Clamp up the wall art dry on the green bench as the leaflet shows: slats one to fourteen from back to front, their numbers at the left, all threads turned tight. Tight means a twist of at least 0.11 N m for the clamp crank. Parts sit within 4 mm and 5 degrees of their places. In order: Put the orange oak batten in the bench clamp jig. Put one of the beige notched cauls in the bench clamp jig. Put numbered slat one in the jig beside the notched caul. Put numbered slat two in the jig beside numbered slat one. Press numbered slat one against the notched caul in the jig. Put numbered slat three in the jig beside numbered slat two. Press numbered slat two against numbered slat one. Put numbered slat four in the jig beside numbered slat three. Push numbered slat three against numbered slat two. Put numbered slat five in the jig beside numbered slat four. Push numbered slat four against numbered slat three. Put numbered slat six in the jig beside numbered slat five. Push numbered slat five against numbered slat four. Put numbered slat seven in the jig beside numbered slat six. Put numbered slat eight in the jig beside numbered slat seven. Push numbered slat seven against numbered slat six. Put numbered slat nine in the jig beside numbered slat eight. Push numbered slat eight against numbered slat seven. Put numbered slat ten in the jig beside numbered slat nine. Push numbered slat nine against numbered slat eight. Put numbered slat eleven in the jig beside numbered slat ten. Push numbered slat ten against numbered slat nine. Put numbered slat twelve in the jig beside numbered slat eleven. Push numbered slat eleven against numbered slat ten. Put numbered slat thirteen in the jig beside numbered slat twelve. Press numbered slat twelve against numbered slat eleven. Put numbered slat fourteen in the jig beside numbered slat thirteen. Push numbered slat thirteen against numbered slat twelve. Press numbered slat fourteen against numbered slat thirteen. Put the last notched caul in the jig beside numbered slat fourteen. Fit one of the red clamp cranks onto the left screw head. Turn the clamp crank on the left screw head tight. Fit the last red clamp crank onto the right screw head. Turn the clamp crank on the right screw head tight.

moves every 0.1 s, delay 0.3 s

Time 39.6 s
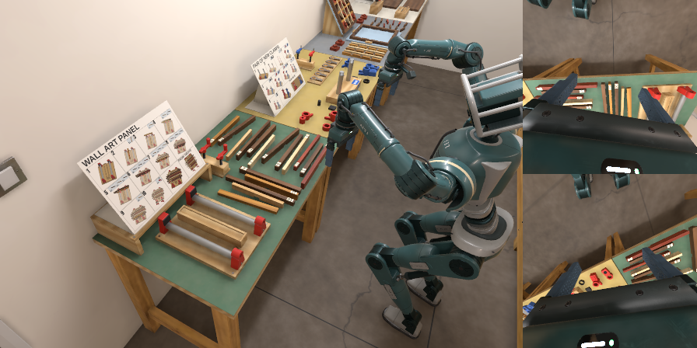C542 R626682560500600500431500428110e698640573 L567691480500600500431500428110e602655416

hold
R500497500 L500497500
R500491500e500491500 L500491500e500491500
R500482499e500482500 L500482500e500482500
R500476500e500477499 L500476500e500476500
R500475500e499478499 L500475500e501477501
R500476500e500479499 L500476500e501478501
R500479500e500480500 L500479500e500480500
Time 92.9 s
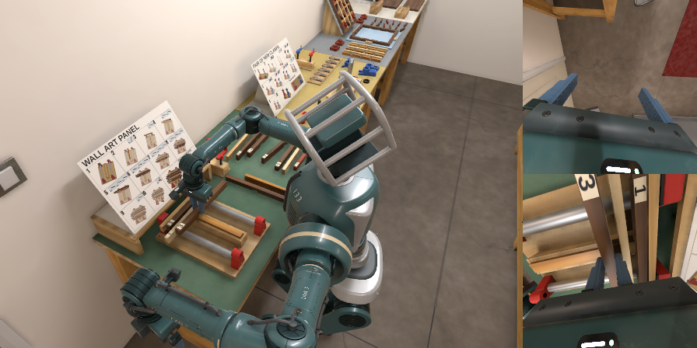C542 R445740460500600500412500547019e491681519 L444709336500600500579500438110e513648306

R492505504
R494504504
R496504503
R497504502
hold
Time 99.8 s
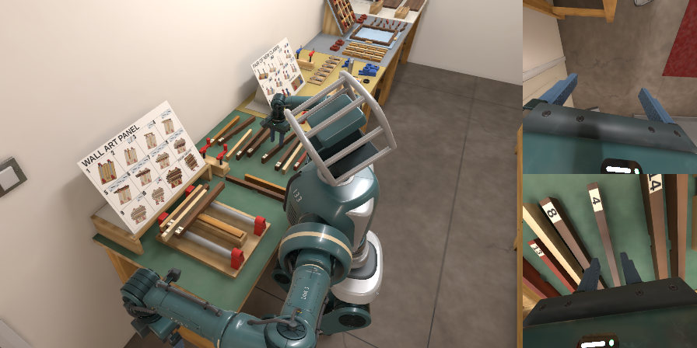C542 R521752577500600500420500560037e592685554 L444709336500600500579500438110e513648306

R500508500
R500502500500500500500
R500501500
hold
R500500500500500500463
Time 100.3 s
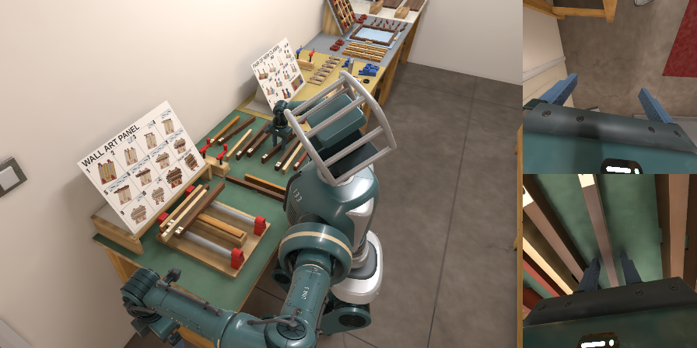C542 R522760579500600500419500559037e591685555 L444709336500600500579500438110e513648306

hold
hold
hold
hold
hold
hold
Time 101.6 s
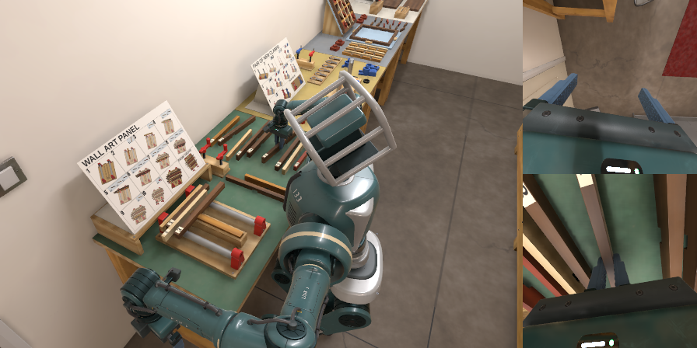C542 R522757579500600500420500559014e592685554 L444709336500600500579500438110e513648306

R471475453
R468478449500498499500
R467479446
R467480446499498500500
R467484446499498501500
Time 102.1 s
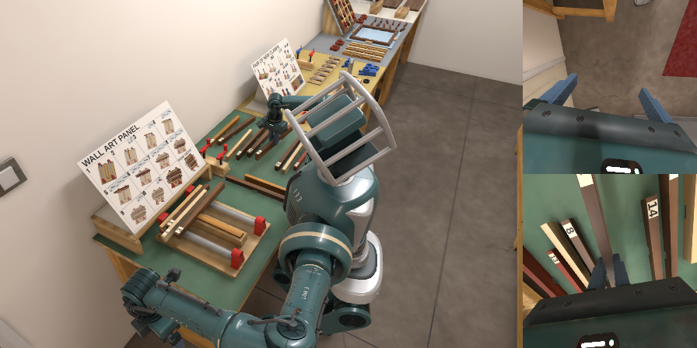C542 R512741561500600501419499558014e585685557 L444709336500600500579500438110e513648306

R466489445499498500500
R466495443500498500500e444491503
R466498444500498500500e440489498
R466499445e440490494
R465500444499498500500e436493487
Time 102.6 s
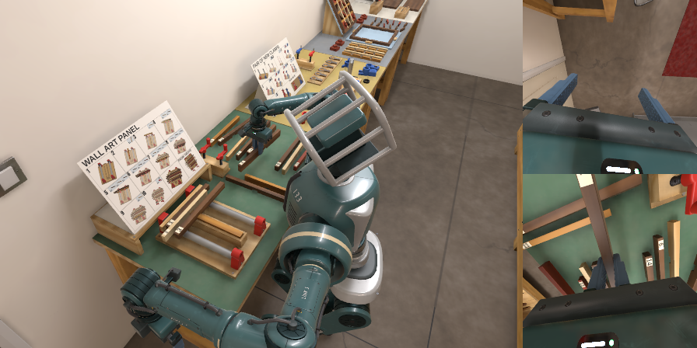C542 R494733532501600500416500555014e560682561 L444709336500600500579500438110e513647306

R465500443e436494481
R465500442500498501500e437495475
R466500444500498501500e442494470
R466501444500498501500
R465500444500498501500
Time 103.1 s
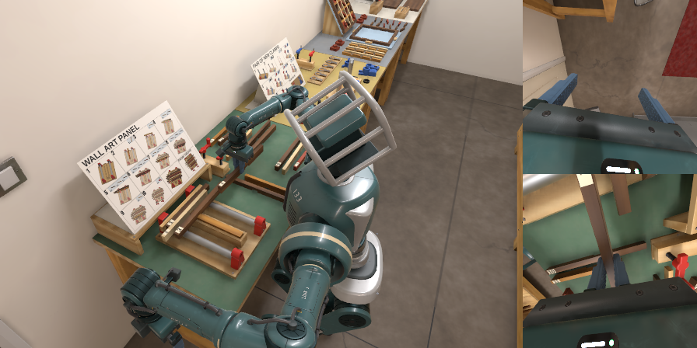C542 R476733502501600500415501552014e526677552 L444709336500600500579500438110e513647306

R465501443499498501500
R465501443499498501500
R465502445500498501500
R467502448500498500500
R471502454500498500500
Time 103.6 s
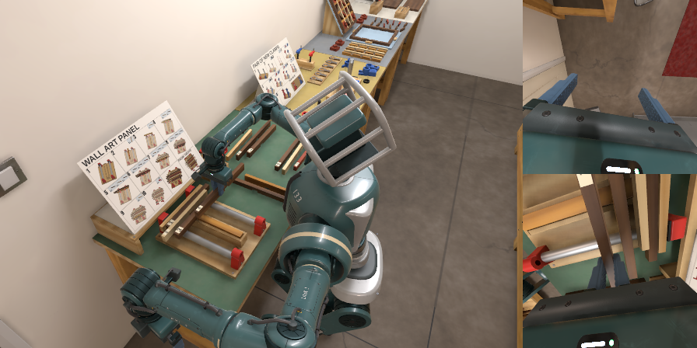C542 R458733471501600500413500549014e499677530 L444709336500600500579500438110e513648306

R480501468
R489500484
R495500496
R498500500
hold
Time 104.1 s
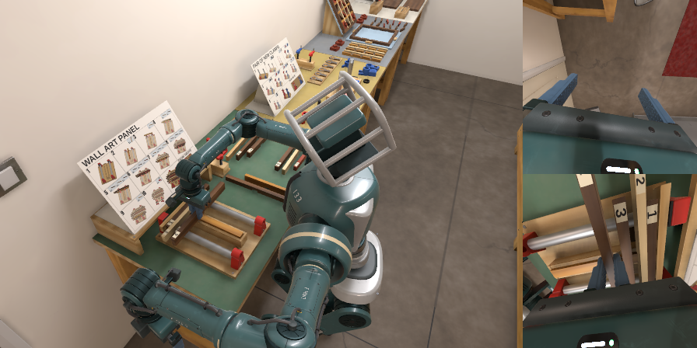C542 R445734448501600501412500547014e487678509 L444709336500600500579500438110e513648306

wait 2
R500501500
R500505500500500501500
R500512500
R500518501499499500500
R500520501
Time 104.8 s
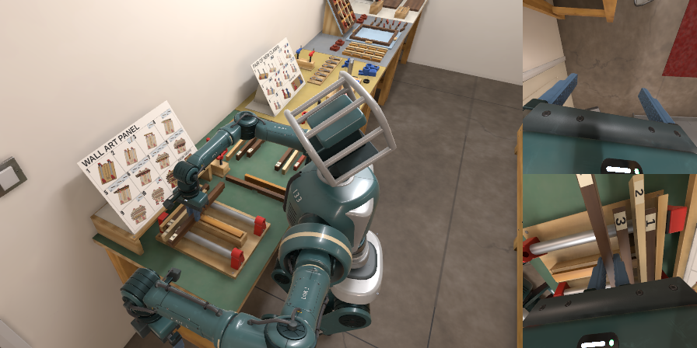C542 R444735447500600500412500547014e487678509 L444709336500600500579500438110e513648306

R499518501500500500500
R496511502
R492505504
R492501504
R495500502
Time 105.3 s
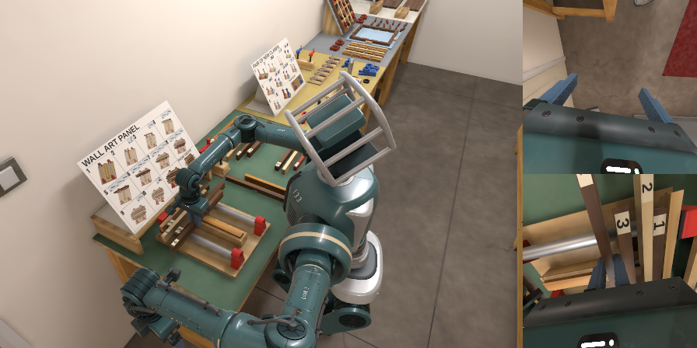C542 R443744448500600500411500546014e487683509 L444709336500600500579500438110e513648306

R498500501
hold
hold
R499500500500500501510
R499500500500500501507
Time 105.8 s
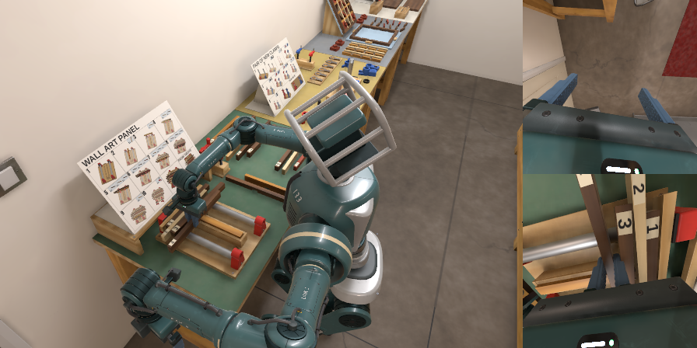C542 R441744449500600500411500546014e487683508 L444709336500600500579500438110e513648306

hold
hold
hold
R500500500
hold
hold
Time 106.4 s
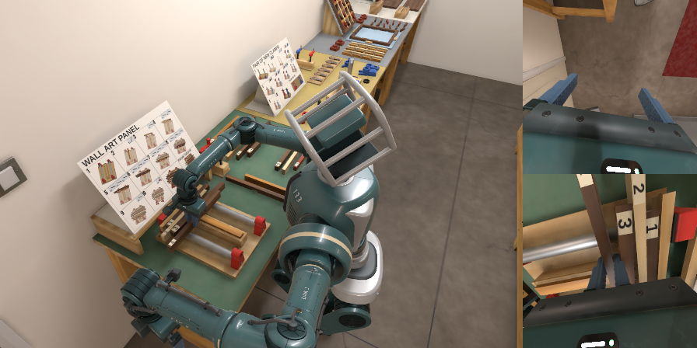C542 R440744449499600500412499547021e487683508 L444709336500600500579500438110e513648306

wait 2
R501499500
R501497499
R501486499
R500475500
R500475502
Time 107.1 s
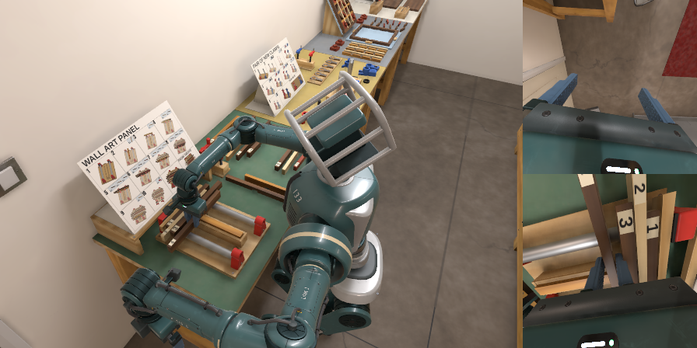C542 R441744449499600500411499546021e487683509 L444709336500600500579500438110e513648306

R500481507
R504480520500501499500e508487517
R508476535500502499514e514485529
R511479549500502500500e521489540
R513484558500503500500e527493545
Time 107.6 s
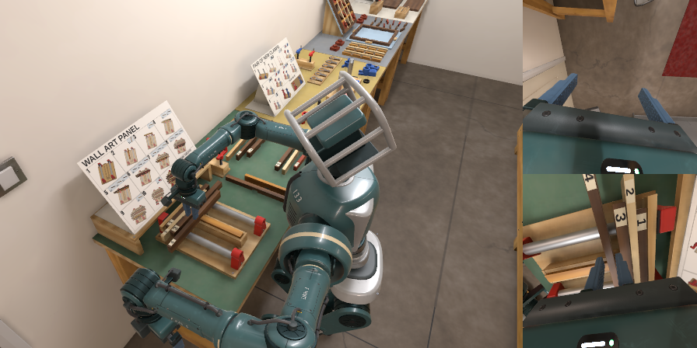C542 R441732453499600500412499547021e489676512 L444709336500600500579500438110e513648306

R514486562500503500500
R515487563500503499500
R515488562500503499500
R514491562500503499500
R514495562500503500500
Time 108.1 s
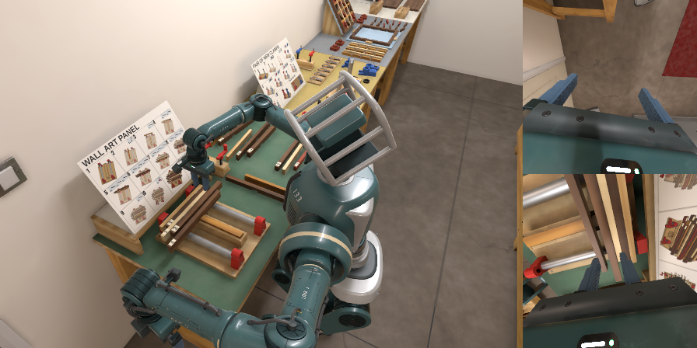C542 R448723483499600500414499551035e503673535 L444709336500600500579500438110e513648306

R515498564500503500500
R515499564501503500500
R515500564501504499500e535501519
R514501563500504499500
R514500564500503500500
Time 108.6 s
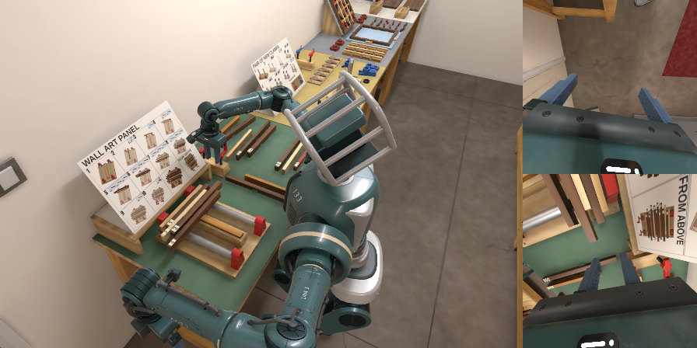C542 R456720517499600499417499556035e523674551 L444709336500600500579500438110e513648306

R515501563501503500500
R515501564501503500500
R514505562500503500500
R514511561500503500500
R513520558501503500500
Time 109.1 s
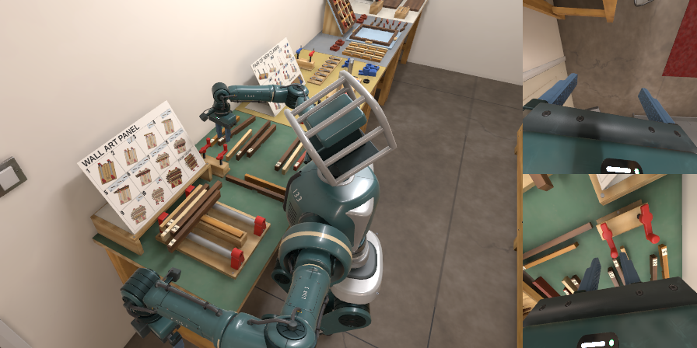C542 R463720551499600499421500561035e538676557 L444709336500600500579500438110e513648306

R513528556501503500500
R513533555501504500500
R513535554501504500500
R511532550501503500500e487507496
R509528544501502500500
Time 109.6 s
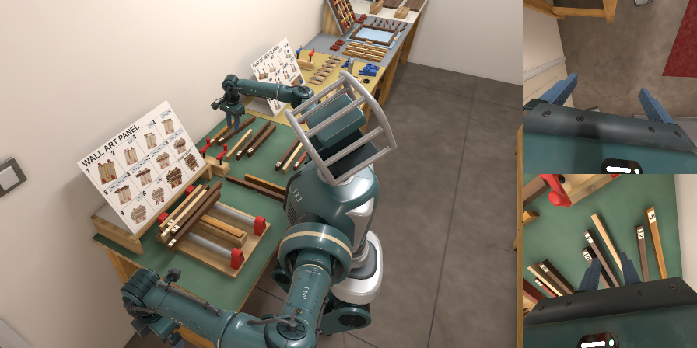C542 R470732582499600499425500566035e542681558 L444709336500600500579500438110e513648306

R506519529
R503511516501501500500
R500504506
hold
hold
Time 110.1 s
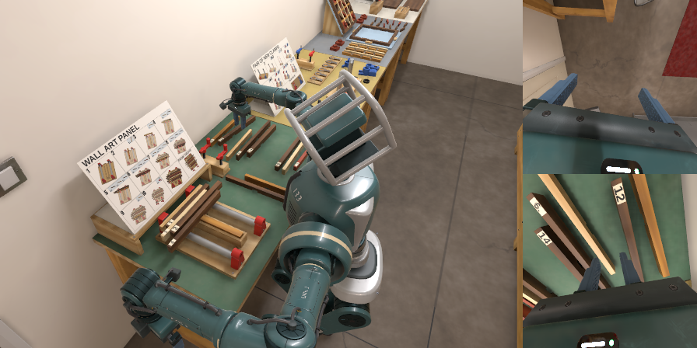C542 R475744601500600499427500568035e535684557 L444709336500600500579500438110e513647306

hold
hold
R499500500
R498500500
hold
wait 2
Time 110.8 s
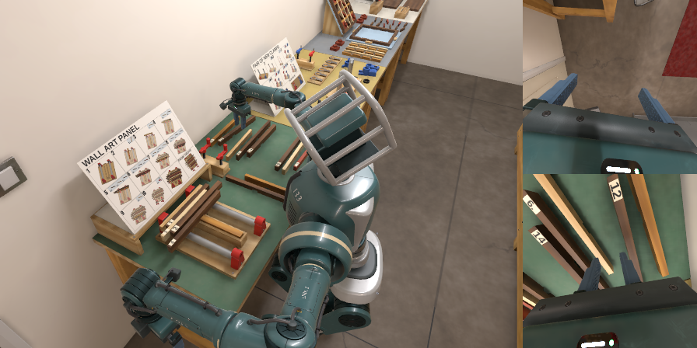C542 R474744601500600500427500569035e534684556 L444709336500600500579500438110e513647306

B499498502
B497493509
B495486518
B492478528
B489472535
B488468539
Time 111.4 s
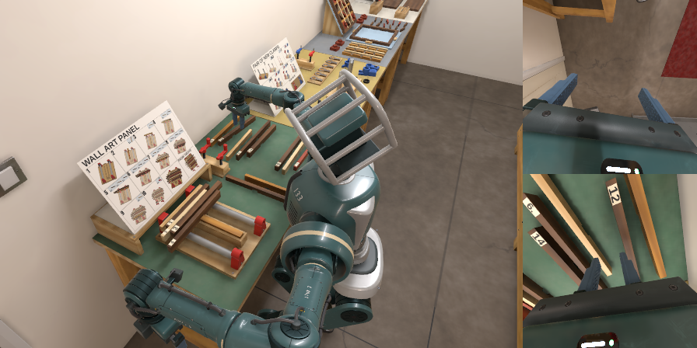C542 R471744601500600500426500567035e533685558 L448709335500600500580500440110e517647307

B488466540
B488467540
B489470537
B490475532
B493481524
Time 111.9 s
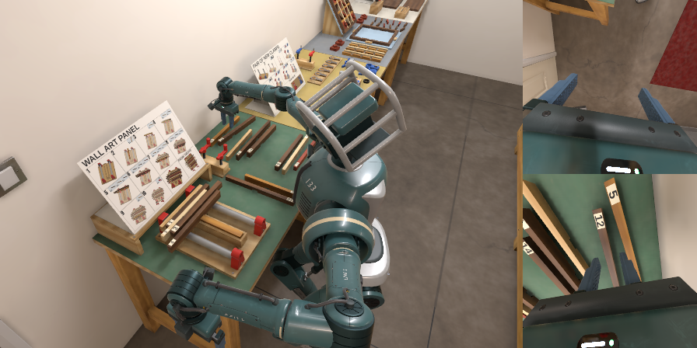C542 R456745603500600500417500556035e523685568 L471709336500600500588500452110e543647318

B495488516
hold
hold
R500499499
hold
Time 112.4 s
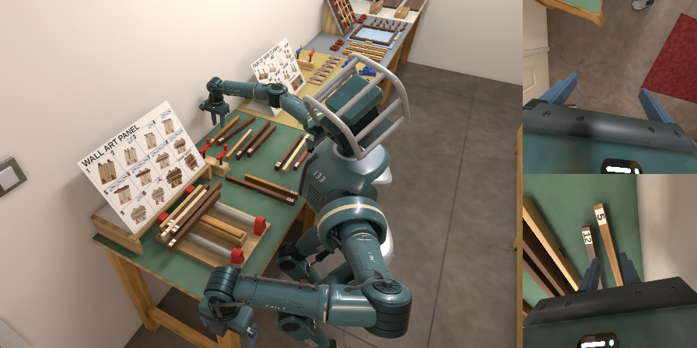C542 R448745602500600500413500549035e517685573 L483709337500600500591500459110e557647325

hold
R502505504
R505511508500499500500
R507522512500498500500
R508529513500498500500
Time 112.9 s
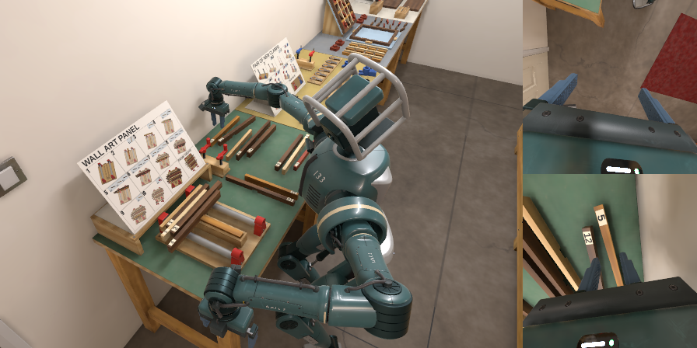C542 R449745602500600500413500549035e518685573 L483709337500600500591500459110e557647325

R505528509
R501522503
R500514501
R500507500
hold
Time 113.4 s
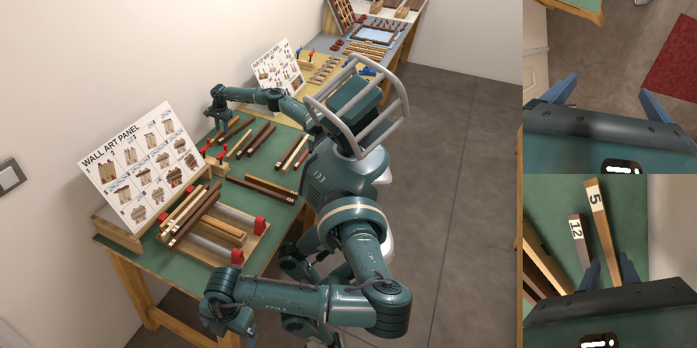C542 R451758607500600500412500547035e516690571 L483709337500600500591500459110e557647325

hold
hold
R500500500500499500465
hold
hold
hold
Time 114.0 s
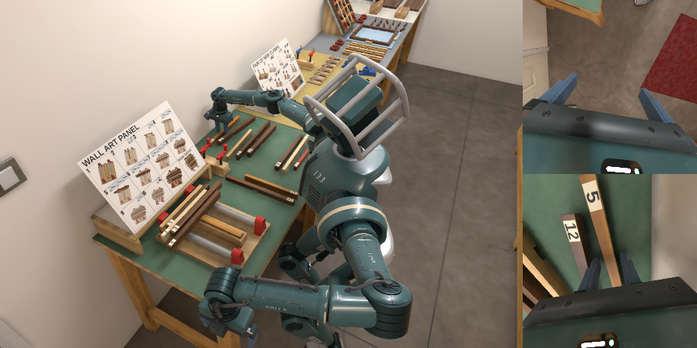C542 R451760607500600500412500547035e516691571 L483709337500600500591500459110e557647325

hold
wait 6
R501500500
hold
hold
hold
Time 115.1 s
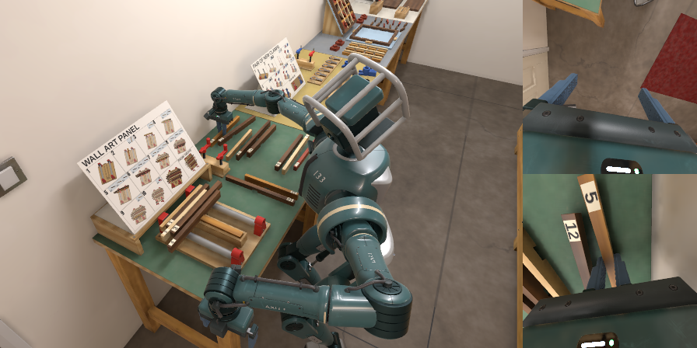C542 R451760607500600500411500546016e516691571 L483709337500600500591500459110e557647325

R500496500
R500491500
R501478499
R503464496
R509453490
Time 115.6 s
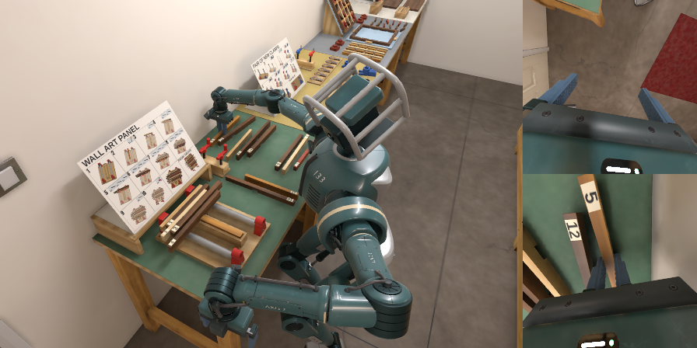C542 R452758607500600500411500546016e517690572 L483709337500600500591500459110e557647325

R514448484500501499500
R518447479
R519448474
R516457466
R511470458
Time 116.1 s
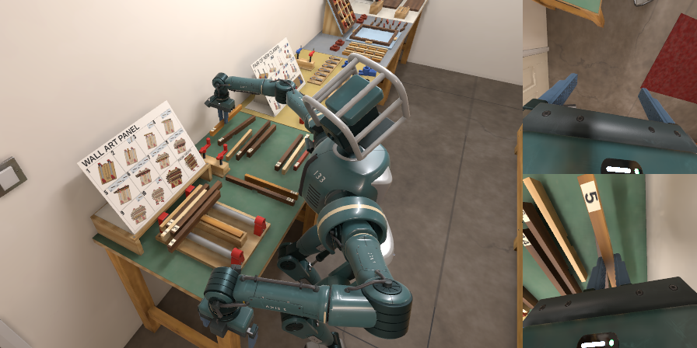C542 R457734601500600500412500547016e529681579 L483709337500600500591500459110e557647325

R506484447
R502494440
R500500436e495498498
R499501434e489496496
R498501433e485494494
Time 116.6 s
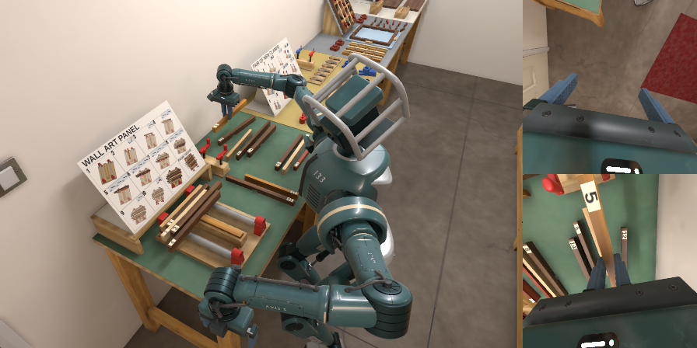C542 R463720577500600501412499547016e536679582 L483709337500600500591500459110e557647325

R499501434499499500500e480496492
R499500435
R499501434
R499501435
R500500435
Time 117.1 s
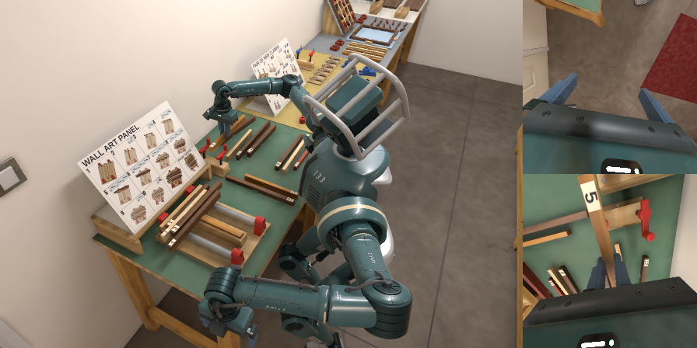C542 R463720543500600501411500546016e528677578 L483709337500600500591500459110e557647325

R500500435e465492475
R499500436e464492471
R499500436e464494467
R500500436e465494463
R499500436e466494458
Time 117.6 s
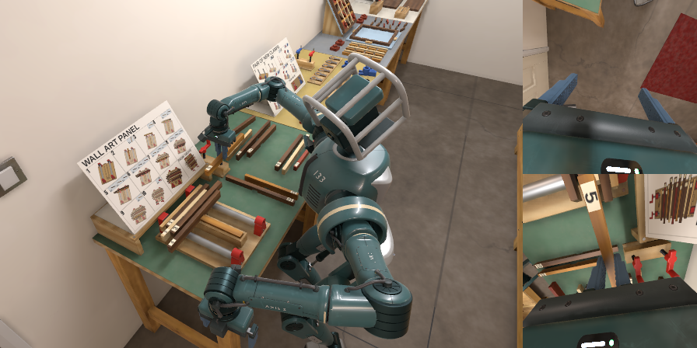C542 R463720508500600501411500546016e510674566 L483709337500600500591500459110e557647325

R499500437e469496456
R500501437e472496452
R499502438
R493507446
R487516457
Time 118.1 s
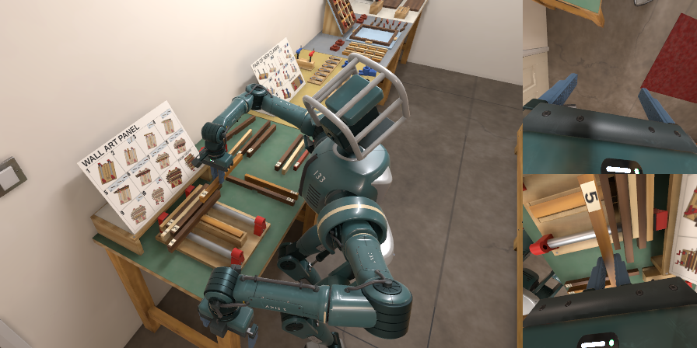C542 R463721474501600501411500546016e492672543 L483709337500600500591500459110e557647325

R479526474
R474532489
R479525498
R487515501
hold
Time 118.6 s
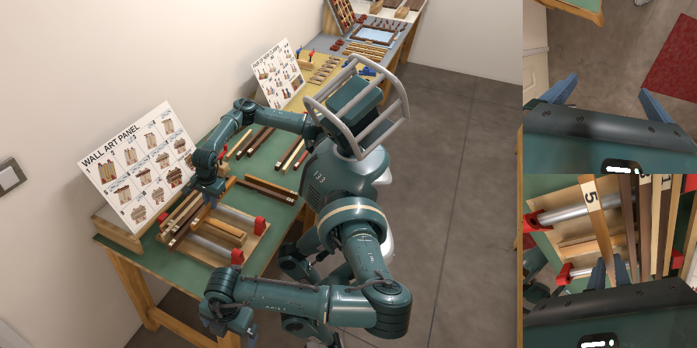C542 R455730455501600500411501546016e485676523 L483709337500600500591500459110e557647325

R498502502
hold
R500500501
hold
hold
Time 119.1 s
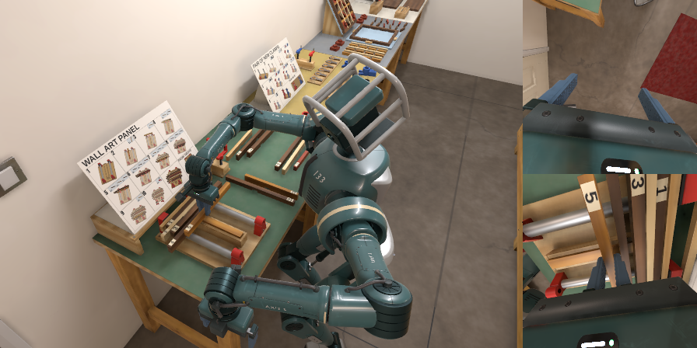C542 R452735455500600500411500546016e484678522 L483709337500600500591500459110e557647325

R501501501
R501504501
R502511501
R502517501
R501519501
R499517501
R496512502
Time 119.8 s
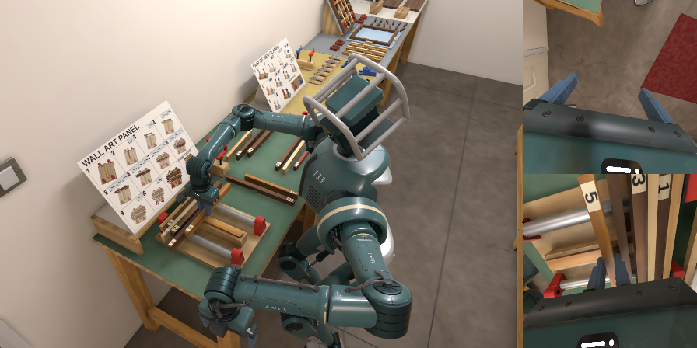C542 R452738455500600500411500546016e484680523 L483709337500600500591500459110e557647325

R494506503
R494502503
R495501503
hold
hold
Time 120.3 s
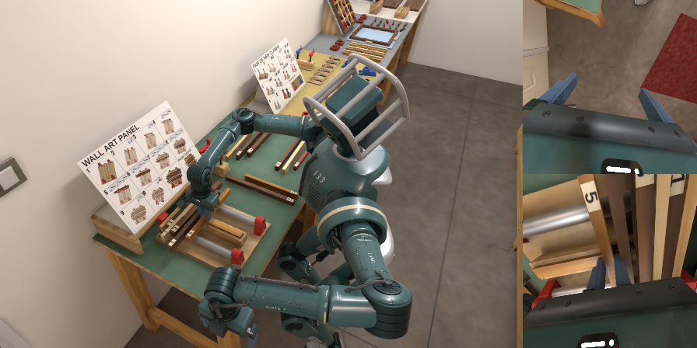C542 R451744456500600500411500546016e484683523 L483709337500600500591500459110e557647325

hold
R499501501501500500510
R499501501501500500507
hold
hold
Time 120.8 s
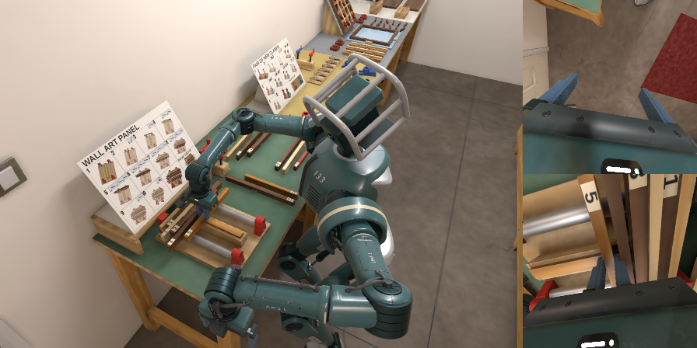C542 R450744457500600500411500546020e484683523 L483709337500600500591500459110e557647325

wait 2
R501499499
R502496499
R501486499
R500476500
R500477502
R502483505
